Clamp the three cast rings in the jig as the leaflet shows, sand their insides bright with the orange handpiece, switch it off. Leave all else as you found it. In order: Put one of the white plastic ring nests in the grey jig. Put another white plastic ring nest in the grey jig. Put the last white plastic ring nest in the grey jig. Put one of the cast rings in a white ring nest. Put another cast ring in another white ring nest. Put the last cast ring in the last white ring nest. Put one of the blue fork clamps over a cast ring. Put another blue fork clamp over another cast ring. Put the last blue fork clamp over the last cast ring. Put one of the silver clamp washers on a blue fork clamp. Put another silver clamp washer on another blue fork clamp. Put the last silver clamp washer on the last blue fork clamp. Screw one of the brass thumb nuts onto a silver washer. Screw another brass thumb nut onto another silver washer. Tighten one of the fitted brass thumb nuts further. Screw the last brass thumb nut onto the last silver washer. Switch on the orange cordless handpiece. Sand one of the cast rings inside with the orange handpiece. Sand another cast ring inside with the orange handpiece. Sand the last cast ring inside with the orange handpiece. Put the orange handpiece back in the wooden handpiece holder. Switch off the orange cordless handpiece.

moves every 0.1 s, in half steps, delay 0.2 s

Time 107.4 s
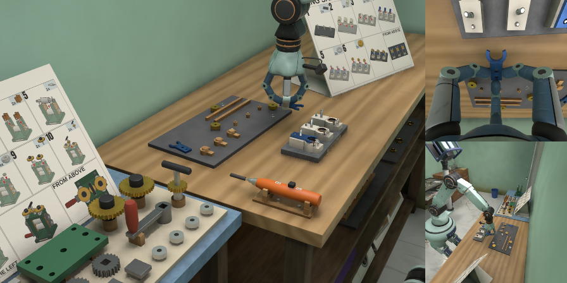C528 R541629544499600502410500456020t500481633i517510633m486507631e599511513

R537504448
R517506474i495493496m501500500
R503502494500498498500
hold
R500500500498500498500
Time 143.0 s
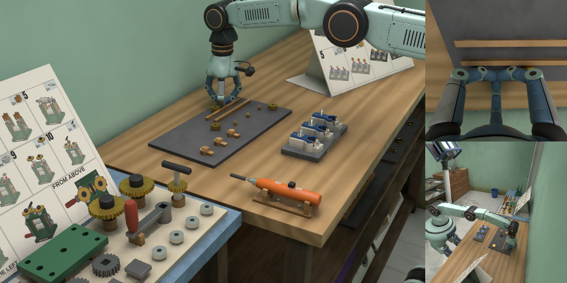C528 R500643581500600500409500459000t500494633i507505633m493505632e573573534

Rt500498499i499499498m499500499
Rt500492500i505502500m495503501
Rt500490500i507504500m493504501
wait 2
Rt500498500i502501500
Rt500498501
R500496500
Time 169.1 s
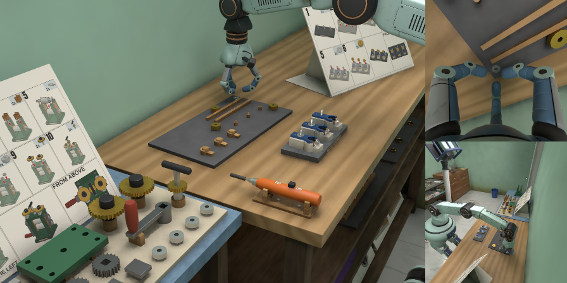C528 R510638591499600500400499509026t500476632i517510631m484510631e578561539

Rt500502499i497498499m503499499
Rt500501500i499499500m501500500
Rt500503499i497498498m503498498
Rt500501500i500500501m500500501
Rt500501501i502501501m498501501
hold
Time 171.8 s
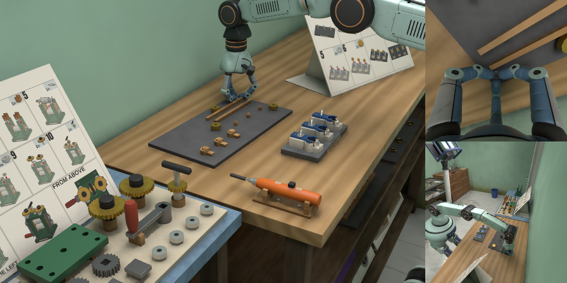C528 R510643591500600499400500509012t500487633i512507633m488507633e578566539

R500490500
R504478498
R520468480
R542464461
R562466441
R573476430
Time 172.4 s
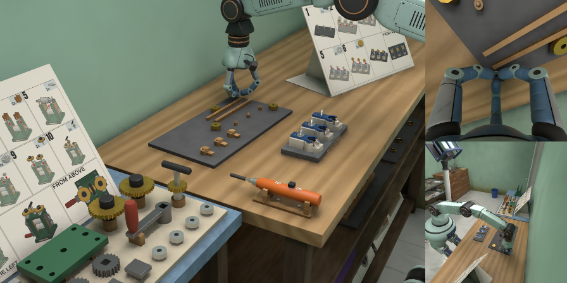C528 R511640590500600499400500509012t500487633i512507633m488507633e579559538

R580482423
R582486423
R580486423
R578488423
R580490423
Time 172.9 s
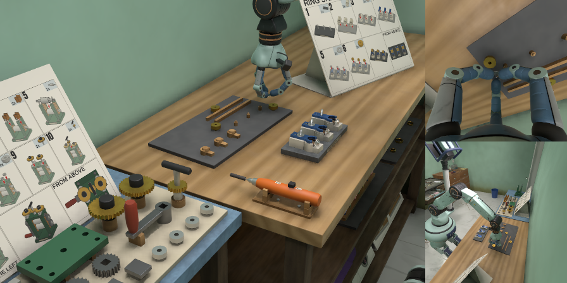C528 R531633572499600500400499510012t500487633i512507633m488507632e591525527

R582490423500500498500
R581490425
R577492428
R560498443
R544504459
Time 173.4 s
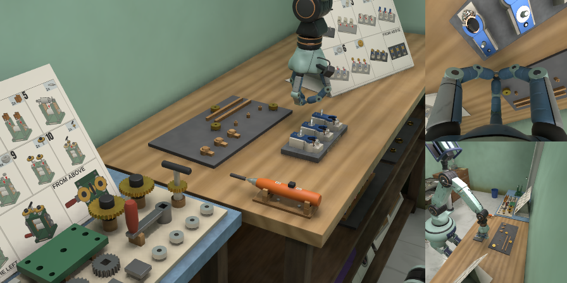C528 R555630549499600501400499510012t500487633i512507633m488507632e605507514

R522504478
R505502493
hold
hold
hold
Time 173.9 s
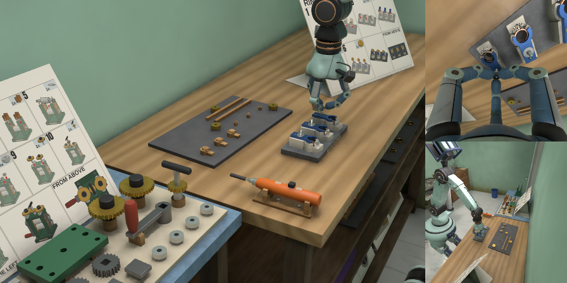C528 R563630542500600500400500510012t500487633i512507633m488507632e611502509

R500502500498500500500
R500504500
R500506500
R500510500
R500512500
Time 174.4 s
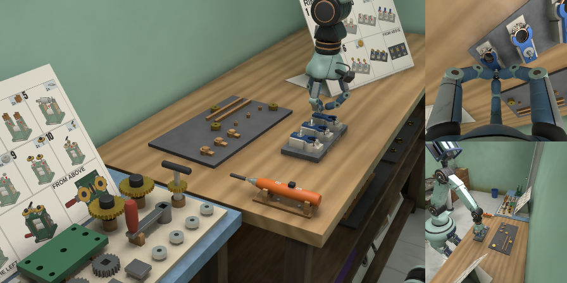C528 R563630542500600499400500510012t500487633i512507633m488507632e610502509

R500512500
R500510500
R500510500
R500512500
R500510500
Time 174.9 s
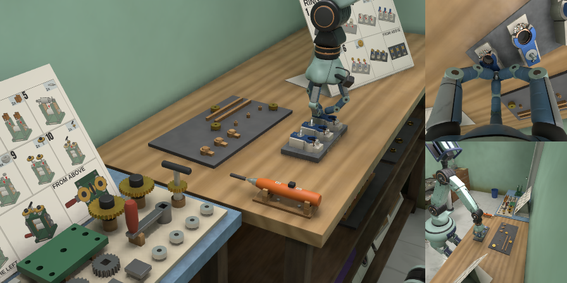C528 R563633542500600499400500510012t500487633i512507633m488507632e609504511

hold
R500500500
hold
hold
hold
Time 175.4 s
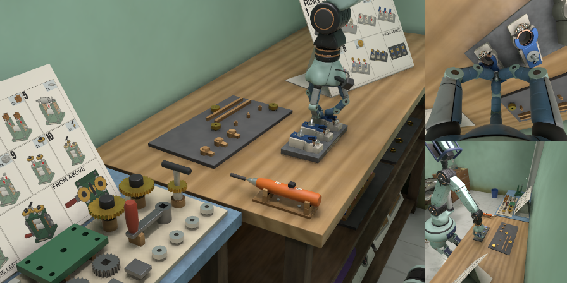C528 R563635542500600499400500510012t500487632i512507633m487507632e608504511

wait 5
Rt500501499i498499498m502499498
Rt500500499i499500500m501500500
Rt500498500i502501500m498501500
Rt500495500i504502500m496502500
hold
Rm498501500
hold
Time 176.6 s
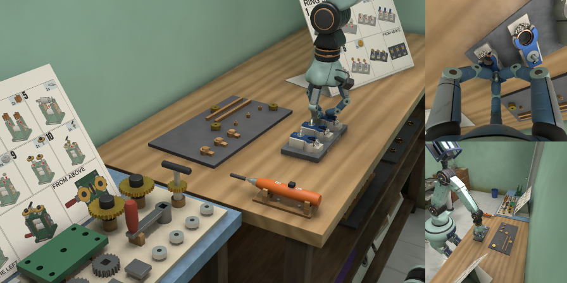C528 R563635542500600499400500510017t500483632i514508632m485508632e608504511

hold
R500494500
R500486500
R485484514500488500500t500495500i505503500m495503500
R460486540500468500500
R438494565500450500500t500496500
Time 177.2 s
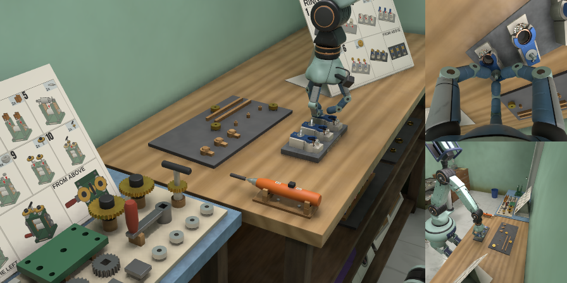C528 R563633542500600500400500510021t500482632i516509633m484509632e609504511

R426506578500440500500
R420516581502436500500
R422522581502436500500
R431522572502444500500
R449518552502460502500
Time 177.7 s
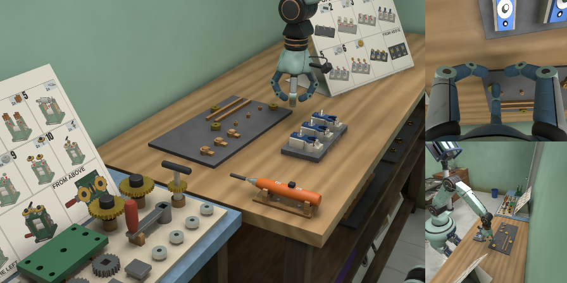C528 R546633558500600499406500465032t500476632i521512633m479512632e599513519

R469512529502476502500
R487504511500490502500
hold
hold
R500500500
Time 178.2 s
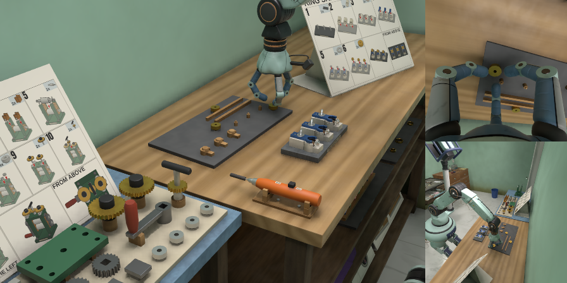C528 R535637570500600499423500436032t500476632i521512633m479512632e591525527

R500508502502500500500
R500524502
R500530502502500502500
R500526502
R500516500
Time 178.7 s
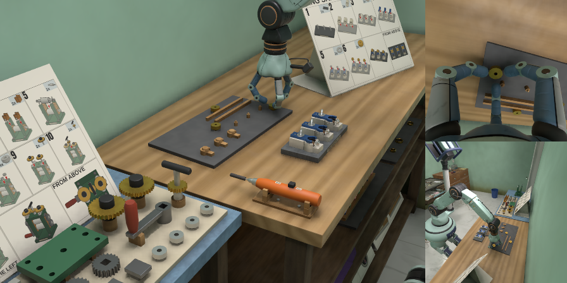C528 R535639571500600500423500436032t500476632i521512633m479512632e591526527

hold
hold
Rt500505500i495498500m504498500
hold
Rt500505500i495498500m504498500
Rt500501500i496497500m504498500
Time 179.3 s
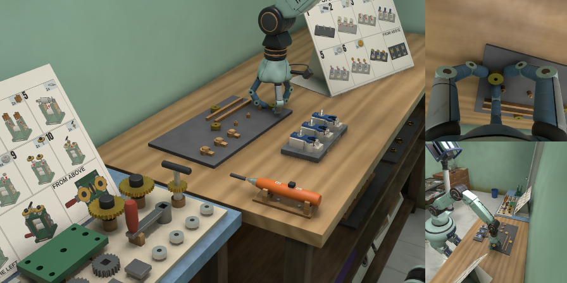C528 R535643571499600501423500436031t500476632i521512633m479512632e590527528

Rt500498500i500499499m502499500
Rt500501499i496497497m503498498
Rt500505497i493496495m506497496
Rt500507496i491495494m508495494
Rm508496495
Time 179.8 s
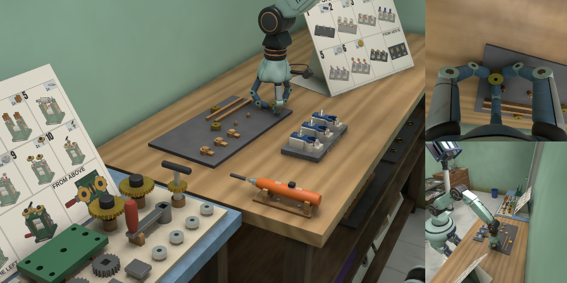C528 R535643571499600501423500436023t500480632i517509633m483509633e590527528

hold
Rt500503499i495497498m505498498
hold
Ri495497497
R500498500t500503498
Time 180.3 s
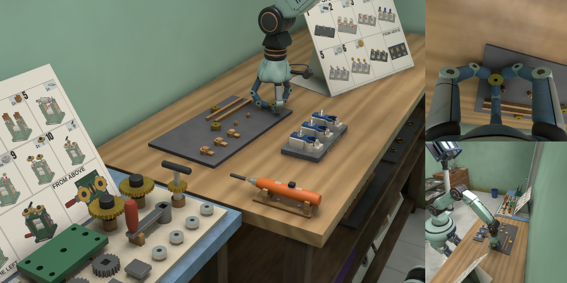C528 R535643571499600501423500436021t500481631i515509632m484509631e590527528

R500486500
R502474496500494500500
R507466469500470500500
R512466438500442498500
R515470414500420498500
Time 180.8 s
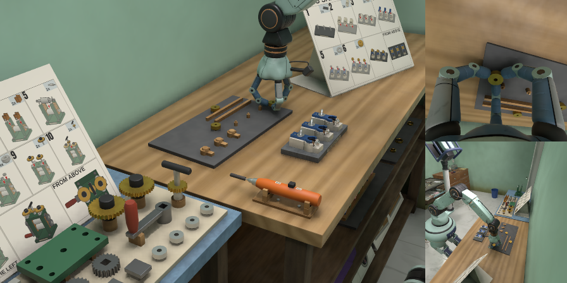C528 R535640570499600501424500435021t500481632i515509632m484509632e591526527

R518474404500408500500t500504498i494496496m506496496
R520476399500404500500t500505497i493495495m507496495
R519478397500402500500m508496495
R519482397498402498500
R520484399498404498500m507496496
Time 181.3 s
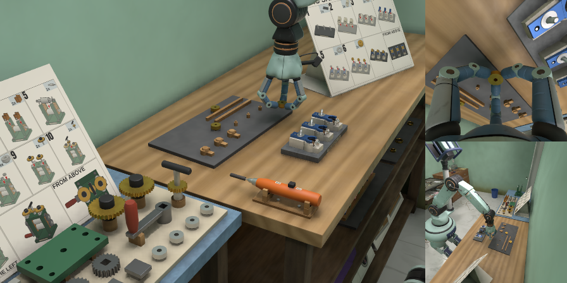C528 R539632548499600501487501401021t500481632i515509632m484508632e597513515

R518488402498404500500
R518490406498408500500
R514498424498426498500
R509504447500450498500
R505504473500474500500
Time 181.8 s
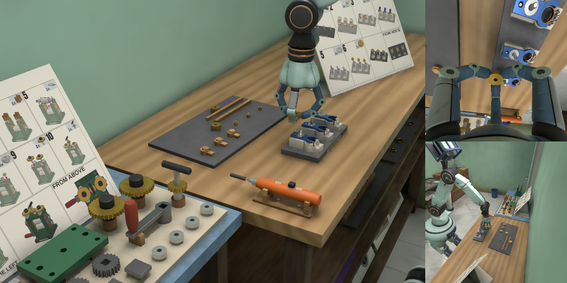C528 R544629523499600499564500423020t500481632i515509632m484508631e604504503

R501500492498492500500i494496497m506497497
Rt500503498i496497498m504498498
hold
R500502502
R502506500
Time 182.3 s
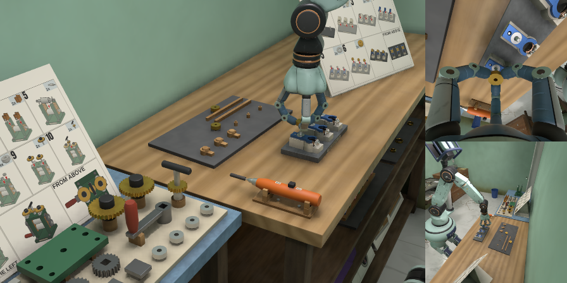C528 R546629514499600499585500448021t500481632i516509632m484508631e605503500

R504508500502500500500
R504508500
R502504500502500502500
R500504500
R500508498
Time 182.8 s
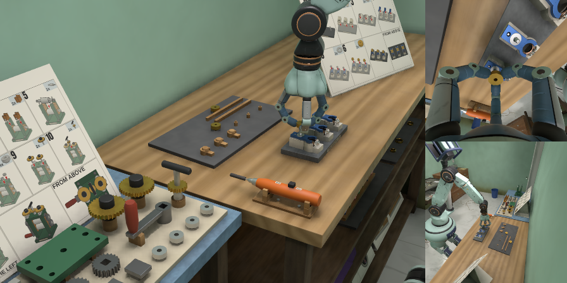C528 R546630514500600499585500448021t500481632i516509632m484508632e604503500

R500510500
R500512500i495496497
R500498500t500504499i493495496m505497497
hold
hold
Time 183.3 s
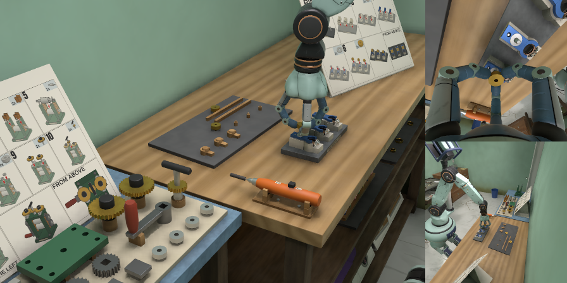C528 R546631514499600500585501448021t500481631i516509632m484509631e603504501

Ri494496496
hold
hold
R500500500504500498500t500504498i495497497m504498499
R498500500510500497500
